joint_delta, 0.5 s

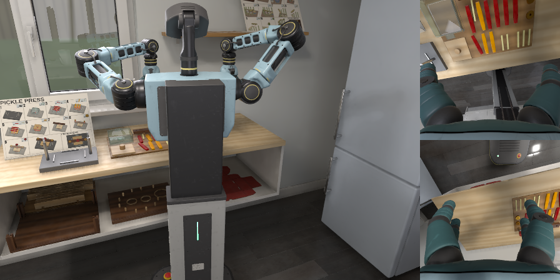R joints -6 136 28 126 -43 76 135, 348 -220 317, 0 0 -100, 0 100 0, 112, tips 19 -66 131, 19 66 131, -19 66 131, -19 -66 131. L joints 114 42 -93 103 -70 98 -28, 442 145 305, 0 0 -100, 0 -100 0, 112, tips 19 89 117, 19 -90 116, -19 -90 116, -19 90 116. Torso joints 747. Base. Camera -1055 109 656, 91 -16 -38, -17 -99 1

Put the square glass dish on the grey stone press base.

L435579454474417450424500t500483508i500522511m500522511r500478511 B500500500
